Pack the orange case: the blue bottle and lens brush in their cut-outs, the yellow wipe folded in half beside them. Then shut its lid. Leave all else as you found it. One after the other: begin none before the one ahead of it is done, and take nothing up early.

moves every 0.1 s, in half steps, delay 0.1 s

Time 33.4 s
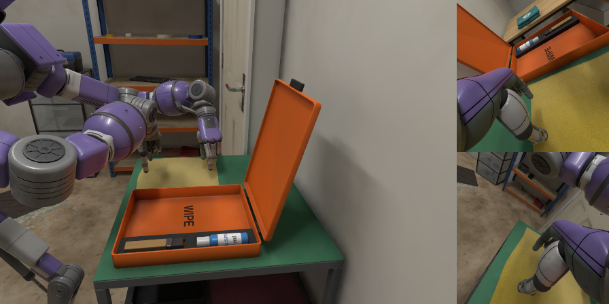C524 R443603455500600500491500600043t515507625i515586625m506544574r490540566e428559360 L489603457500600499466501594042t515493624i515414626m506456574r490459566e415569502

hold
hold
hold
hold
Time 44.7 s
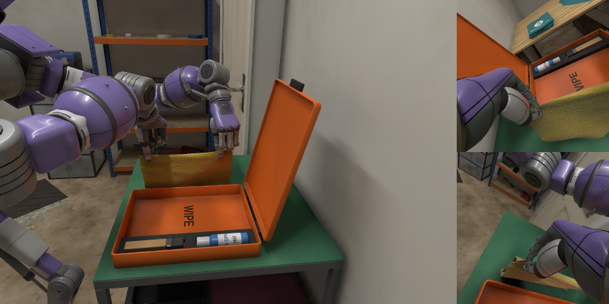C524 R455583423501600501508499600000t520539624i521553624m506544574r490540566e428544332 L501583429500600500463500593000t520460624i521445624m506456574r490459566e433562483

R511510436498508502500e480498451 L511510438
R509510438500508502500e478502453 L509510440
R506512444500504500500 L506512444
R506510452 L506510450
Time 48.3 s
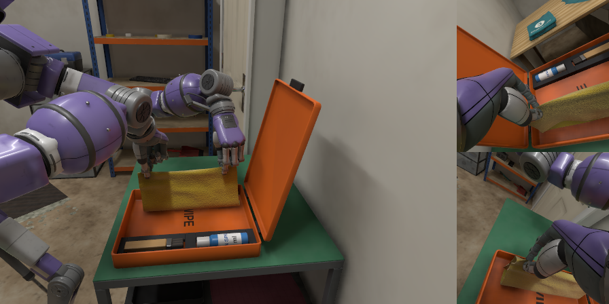C524 R457588408500600500513500599000t520539624i521553623m506544574r490540566e422548319 L504588415501600499462501593000t520460624i521445624m506456574r490459566e437564472

R503536468 L503536470
R504542460e481514473 L504542462
R506546456 L506544456
R506546452 L506546452
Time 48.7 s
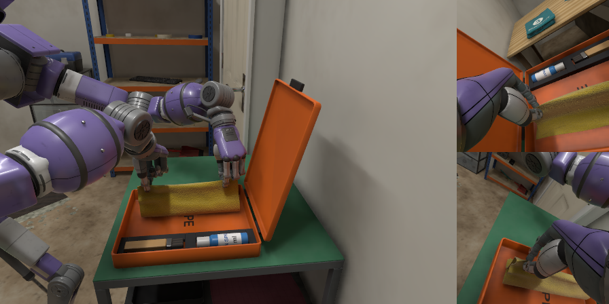C524 R458596402500600500513500599000t520539624i521553623m506544574r490540566e418551314 L504596408500600500462500593000t520460624i521445624m506456574r490459566e437567467

R506546450 L506546448
R506542452 L506542450
R506534456 L506532458
R503518474 L503520474
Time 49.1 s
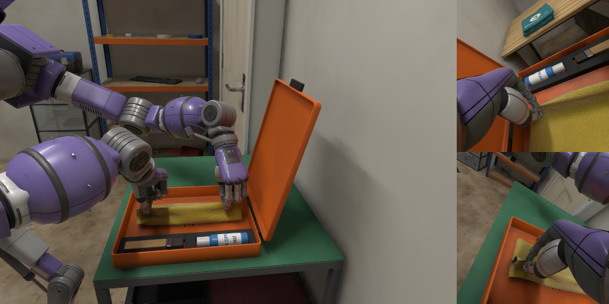C524 R459604393500600501513499599000t520539624i521553623m506544574r490540566e414555310 L506604399500600500462500593000t520460624i521445624m506456574r490459566e437568460

R500506490 Le502494496
R500500500
hold
hold
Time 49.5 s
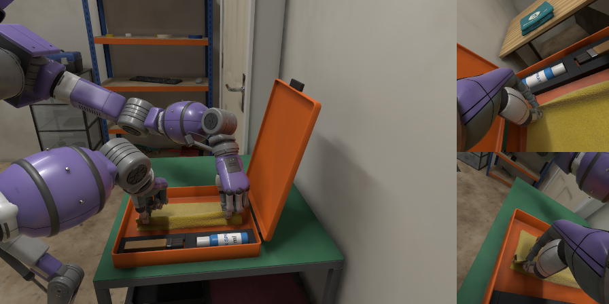C524 R460607389500600501513499599000t520539624i521553623m506544574r490540566e412555308 L506607396501600500462501593000t520460624i521445624m506456574r490459566e438568458

hold
R500500496t494492500i495506502 L500498496t494509501i495496501
R500500492t494484500i493517502 L502498492t493517500i493485501
R502498490t494479499i491524501 L502498490t493524499i492477500
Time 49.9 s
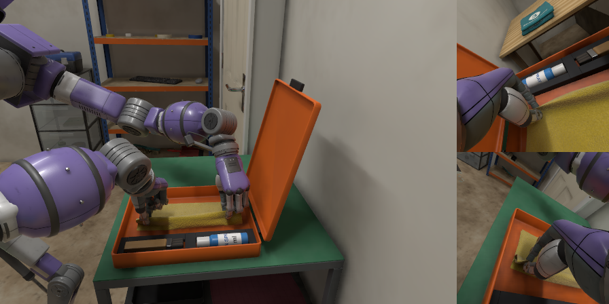C524 R460607388500600500513500599005t516532624i517560625m506544574r490540566e412555308 L506607395501600499462501593004t516467624i517441625m506456574r490459566e438567457

R502494490t499489500i497513500 L500496492t499513500i497486500
R500486494i500503500 L500488494t501504500i500495500
R500478498t501501500 L500478496
R500462498500502500500i501498500 L500462500500498502500
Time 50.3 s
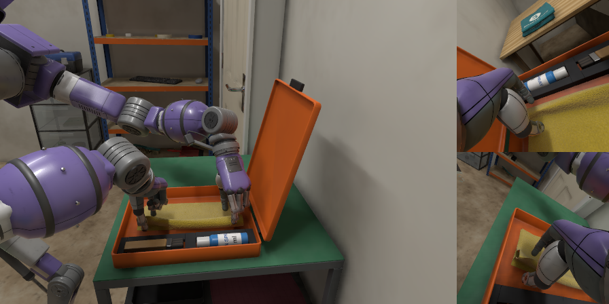C524 R460604387500600500513500599022t514521624i514573625m506544574r490540566e412554307 L506604393501600500462501593023t514479624i515427625m506456574r490459566e438566456

R500446492500504500500 L500446508498496504500
R503430478500514500500e493460478 L497432526494488506500i500501500
R508426462500524500500e483454467 L494430544490478510500
R510440450500532500500 L494442556487472513500
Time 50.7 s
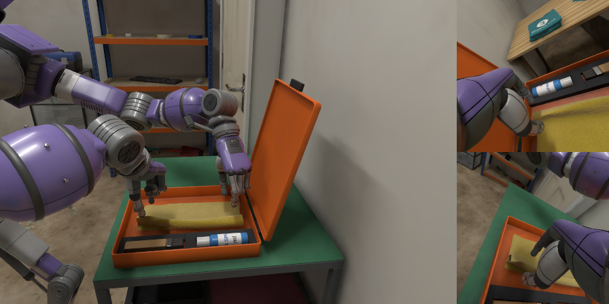C524 R461591383501600500523500597021t515522624i515572625m506544574r490540566e410547302 L506591398497600495454503589022t515479624i515427625m506456574r490459566e439563462

R510460444500536502500 L493460560485470515500
R511474442500538502500 L493472560485470515500
R511480442500536500500 L493476560485470515500
R511482440500536500500 L493476562485470517500
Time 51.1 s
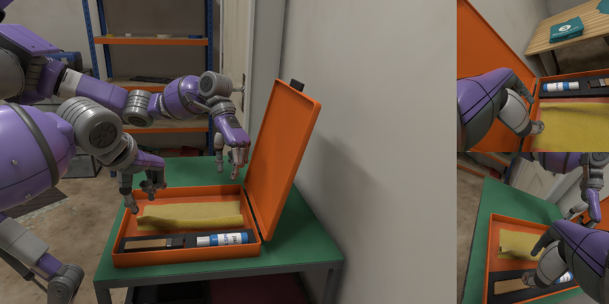C524 R463584371500600500548500588021t515522624i515572625m506544574r490540566e403543295 L504584410489598483435506576022t515479624i515427625m506456574r490459566e436565472

R511482442500536500500 L491474562485470515500
R511484442500538500500 L491474562487470515500
R511484442500538500500 L493476562487470515500
R511484442498536500500 L493478560485470515500
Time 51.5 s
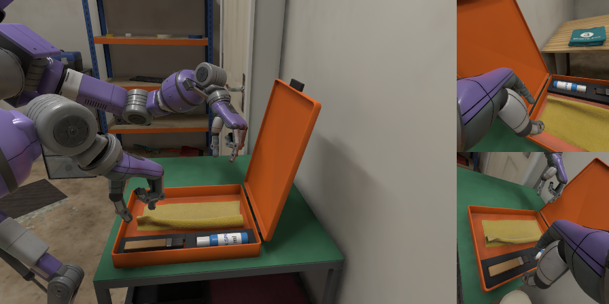C524 R465580358500600501570499571021t515522624i515572625m506544574r490540566e395541289 L502578423483594470419504559022t515479624i515427625m506456574r490459566e432566482

R510484444498536500500e475480483 L495478558485470515500
R508484444500536500500 L500478552487470515500
R509484442500536500500 L506478548487470515500
R511482442500538500500 L514480541485470515500
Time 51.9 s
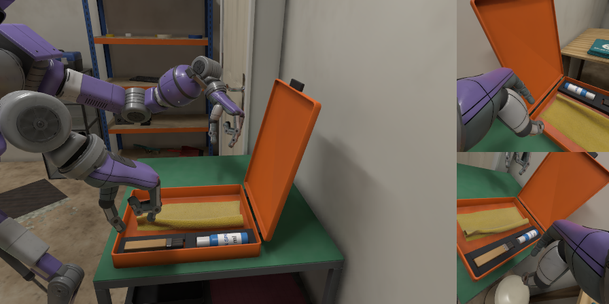C524 R467577348500600500585499553021t515522624i515572625m506544574r490540566e391538286 L502574433481589458409501542022t515479624i515427625m506456574r490459566e428566488

R513482442498538500500 L523484533485470515500
R510484444498536500500 L531484525487470515500
R511484442500536500500 L539484522487468513500
R508486448500532500500 L546486512485468513500
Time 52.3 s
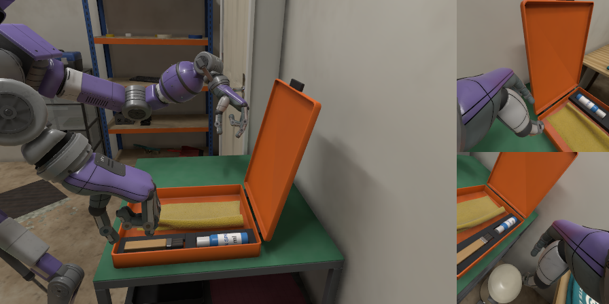C524 R470573334500600500597500525021t515522624i515572625m506544574r490540566e386536284 L508569439483581443402492518022t515479624i515427625m506456574r490459566e429564489

R508488458500526500500 L552490506485470513500
R505494476500516500500 L558490501485470515500
L560490499487470515500
R500500500 L554492496489472512500
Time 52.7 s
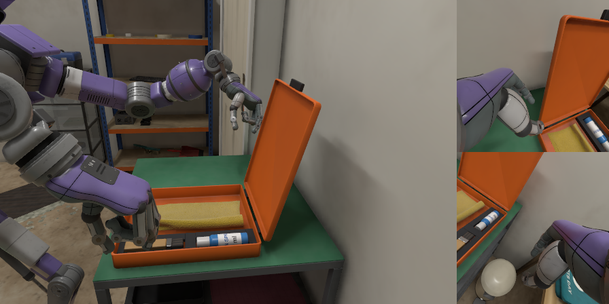C524 R471572328500600501599500512021t515522624i515572625m506544574r490540566e384535283 L520567440488572432402482498022t515479624i515427625m506456574r490459566e434559483

L544492498492478510500
L526496499494486506500
R500500500
hold
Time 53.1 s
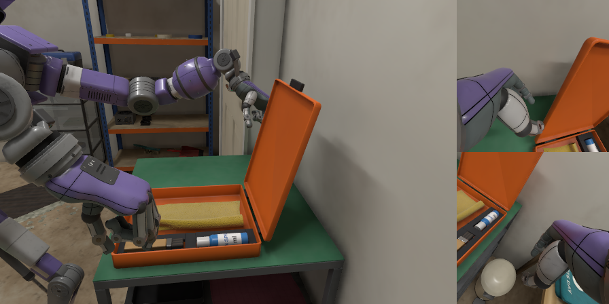C524 R471572328500600500599500513021t515522624i515572625m506544574r490540566e385535283 L526566439492569428403477488022t515479624i515427625m506456574r490459566e437556479

hold
R497508522
R494516548500502500500
R489526576498504502500e531504513
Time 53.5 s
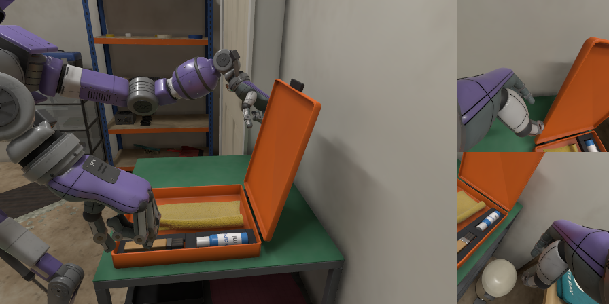C524 R470573333500600500599500512021t515522624i515572625m506544574r490540566e386536284 L526566439493569428403477488022t515479624i515427625m506456574r490459566e437557479

R488532592498506500500
R486536601500506500500
R485538605502504500500
R485538609500504500500
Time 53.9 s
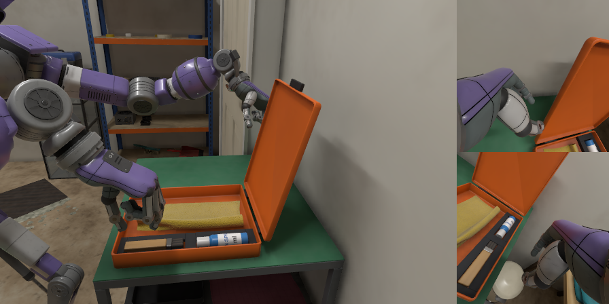C524 R467581353500600500600500508021t515522624i515572625m506544574r490540566e397539290 L526566439493569428403477488022t515479624i515427625m506456574r490459566e437556479

R483538611500506500500e572520557
R483536607500506500500e569520565
R485536607500506500500e569524573
R488538596e559528575
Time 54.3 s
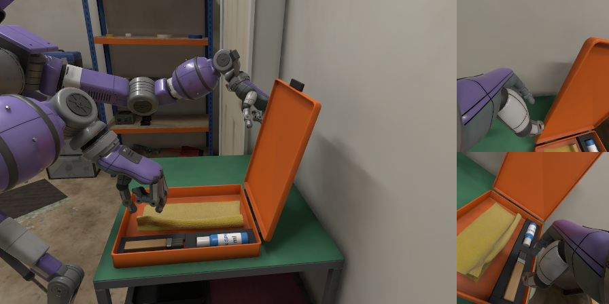C524 R464588376500600500600500504021t515522624i515572625m506544574r490540566e412544304 L526566439493569428403477488022t515479624i515427625m506456574r490459566e437556479

R488542582500504500500e545530566
R491548558e526532547
R495554534e511534529
R497550514e499528512
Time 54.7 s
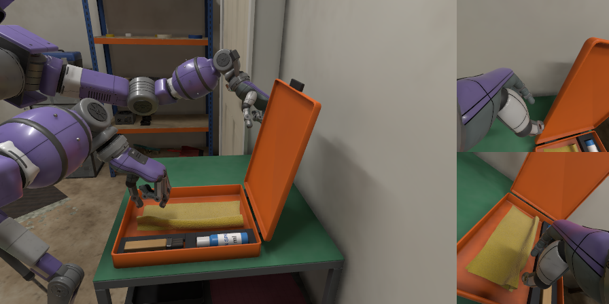C524 R462598389500600500600500502021t515522624i515572625m506544574r490540566e419551315 L526566439493569428403477488022t515479624i515427625m506456574r490459566e437556479

R500540502e494522500
R500534494e492516496
R500532490
R502526490i500498500
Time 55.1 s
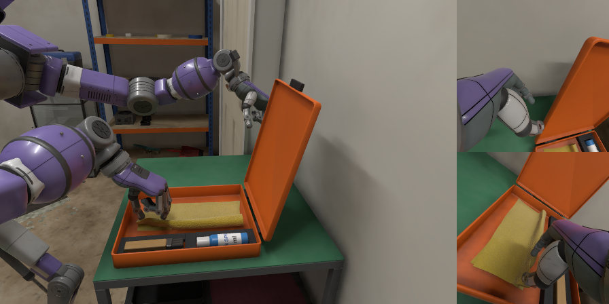C524 R462606389500600500600500502021t515522624i515572625m506544574r490540566e418555315 L526566439493569428403477488022t515479624i515427625m506456574r490459566e437556479

R500526490t501507499i501492498m500500498r500500498
R500516494t501513498i501486497m500500497r500500497
R500502498t501514498i501487497m500500497r500500497
R500476500t500507499i500494499m500500497r500500497
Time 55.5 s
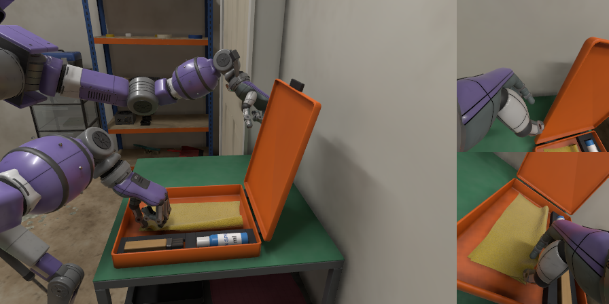C524 R462609388500600500600500502004t516533622i516559623m506544571r490540564e416556314 L526566439493569428403477488022t515479624i515427625m506456574r490459566e437556479

R500452498t500501501i500500501m500500497r500500497
R502432492t500497501m500500497r500500497e507458488
R503424480t500490502i499510502m500499504r500500504
R506432452500498500500t500489502i499512502m500500506
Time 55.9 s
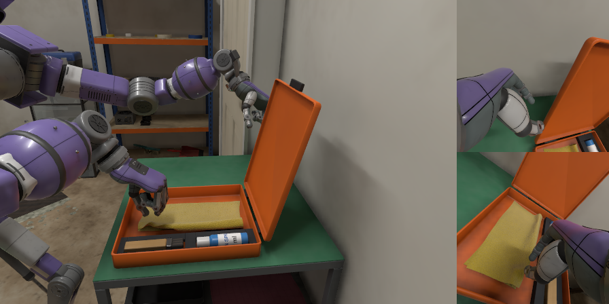C524 R462597386500600500600500502007t516531623i516561624m506543569r490540561e417549312 L526566439493569428403477488022t515479624i515427625m506456574r490459566e437556479

R511442424500496500500
R514452405500494500500
R515458397500494500500t500498500e435466429
R515460393500494502500e433466437
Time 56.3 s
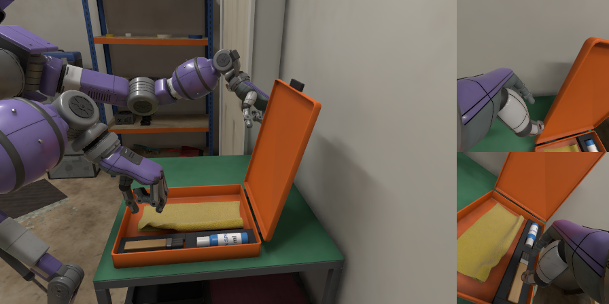C524 R465586367501600500600499506020t515523625i515571626m506544575r490540566e406542298 L526566439493569428403477488022t515479624i515427625m506456574r490459566e437556479

R517460391500494502500e429472441
R515462393e432478451
R515462393500496500500e434478457
R514464401500494500500
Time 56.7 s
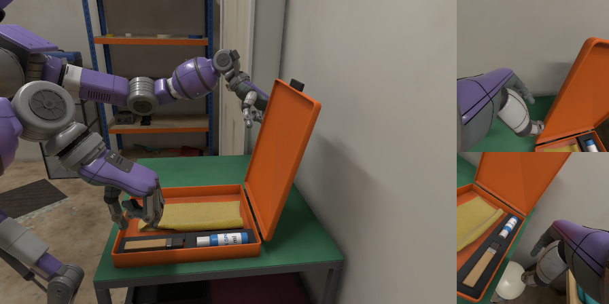C524 R468579347500600500600500509020t515522625i515571626m506544575r490540566e395538289 L526566439493569428403477488022t515479624i515427625m506456574r490459566e437556479

R514468413
R511476432500498500500
R508484452500498500500
R503492474
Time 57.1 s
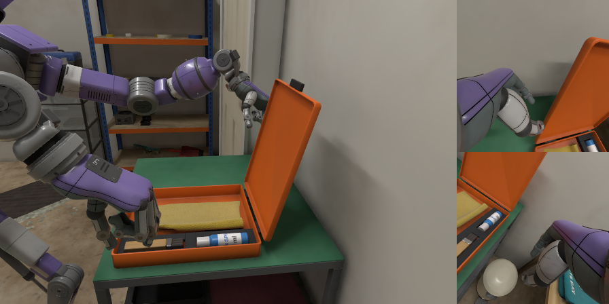C524 R470572329500600501599500512021t515522625i515571626m506544575r490540566e385535283 L526566439493569428403477488022t515479624i515427625m506456574r490459566e437556479

hold
R500500500
hold
L500500496
L503500478
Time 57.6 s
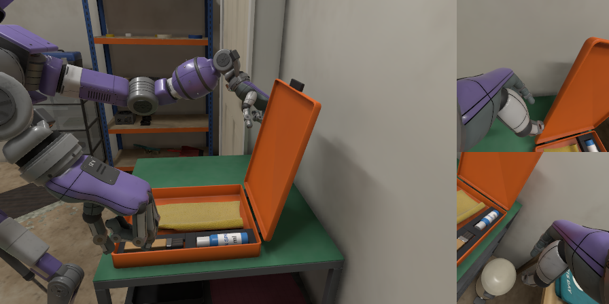C524 R471572328500600500599500512021t515522625i515571626m506544575r490540566e385535283 L526566439493569428403477488022t515479624i515427625m506456574r490459566e437556479

L506500458
L506500448
L500498450500500496500
L482488463497504484500e485528513
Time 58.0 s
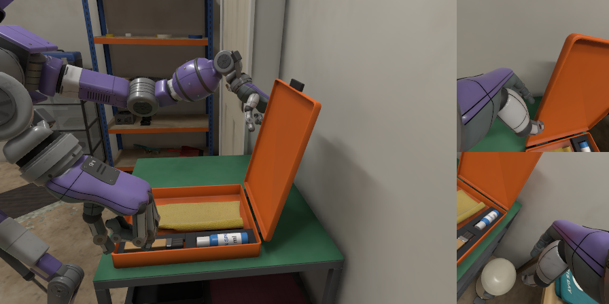C524 R471572328500600500599500512021t515522625i515571626m506544575r490540566e385535283 L527566429493569428403478488022t515479624i515427625m506456574r490459566e438557475

L461478478491506472500
L446474490490510466500
L440474491490512466500
L436478491492512466500
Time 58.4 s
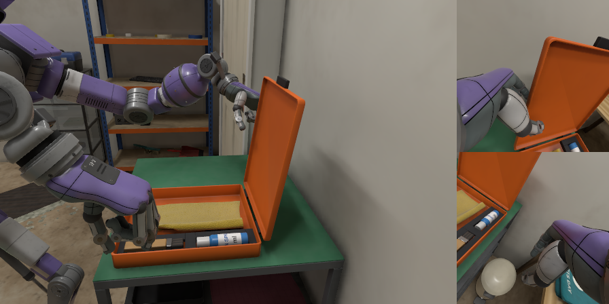C524 R470572328500600500599500512021t515522625i515571626m506544575r490540566e385535283 L519561426503565424400497494022t515479624i515426625m506456574r490459566e432565481

L432484491492514466500
L428490491494516466500
L426496489496516466500
L423502487496516466500
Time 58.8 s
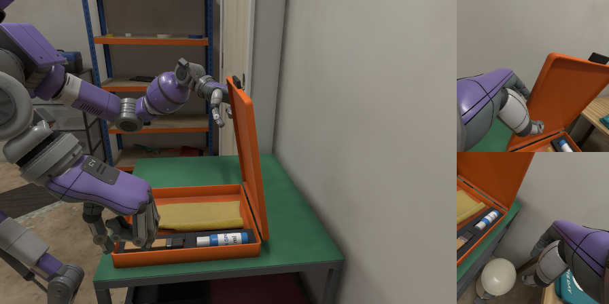C524 R471572328500600500599500512021t515522625i515571626m506544575r490540566e385535283 L503558423512559421403526504022t515479624i515427625m506456574r490459566e418578491

L422508489498518466500
L422516489500518466500
L424522489501518468500
L425530487501518468500
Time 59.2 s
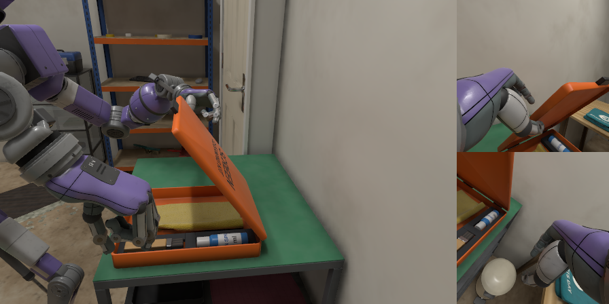C524 R471572328500600500599500512021t515522625i515571626m506544575r490540566e385535283 L487561421517556419414549515023t515480624i515427625m506456574r490459566e403586496

L426536489504518466500
L426542489504518466500t501499500
L428548489505518466500
L433554487507518466500t501498500
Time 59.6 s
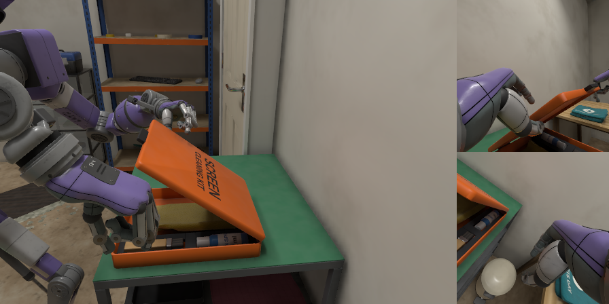C524 R470572328500600500599500512021t515522625i515571626m506544575r490540566e385535283 L473568419520554418429565526023t515480624i515427625m506456574r490459566e392590499

L439558487509518466500
L442564487511518468500
L446568490511516468500t500499501
L456560492509514472500
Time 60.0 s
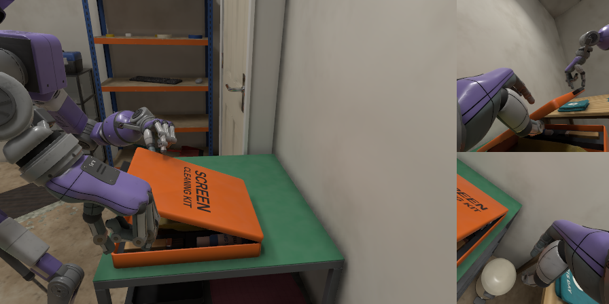C524 R471572328500600500599500512021t515522625i515571626m506544575r490540566e385535283 L460580416523554419450578538022t515479624i515427625m506456574r490459566e378596496

L466552493509510476500
L476546495509508480500
L480542497509508484500
L482536501509506486500t501498499
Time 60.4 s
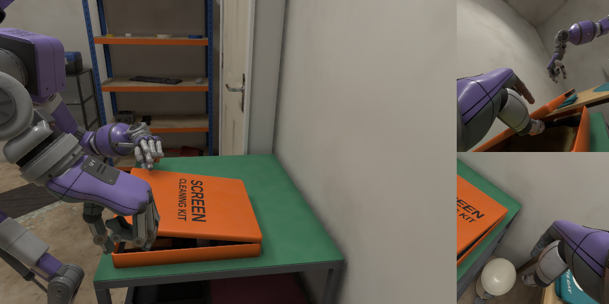C524 R471572328500600500599500512021t515522625i515571626m506544575r490540566e385535283 L453592415526555421468582547022t515479625i515427625m506456574r490459566e367601488

L484528507507504488500
L489518518
L495508526502502498500
L495504526508502500500
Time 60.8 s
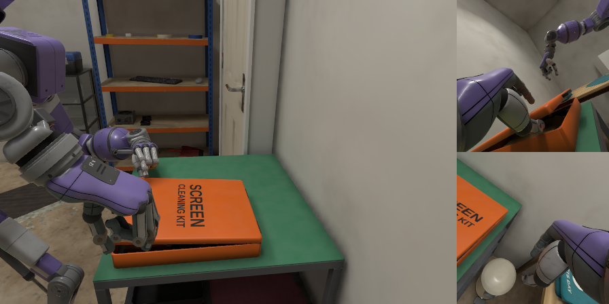C524 R470572328500600500599500512021t515522625i515571626m506544575r490540566e385535283 L451596417528556422473583549021t516478624i515427625m506456574r490459566e364602487

L495502520516500503500
L496502508526500505500t499501500
L496502498534502507500
L496504494536502510500
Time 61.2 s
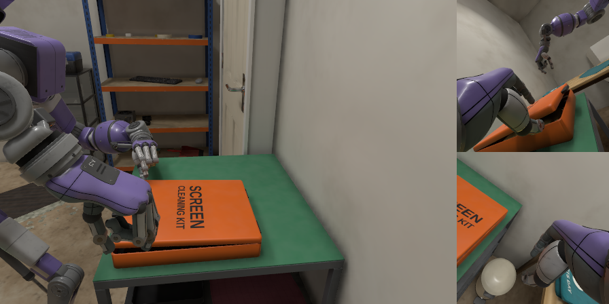C524 R470572328500600500599500512021t515522625i515571626m506544575r490540566e385535283 L450597421526567430472574561021t515478624i515427625m506456574r490459566e365598494

L496504494536502508500
L496510496524500505500
L498516498514500503500
L498520500
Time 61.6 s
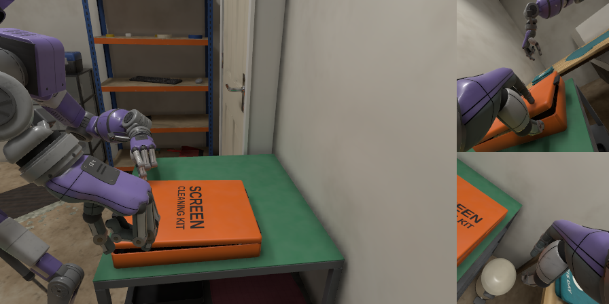C524 R470572328500600500599500512021t515522625i515571626m506544575r490540566e385535283 L449600420522582446469558575022t515478624i515427625m506456574r490459566e372591503

L500520502
L500526500
L500528498i501504500
L500526498i501506500
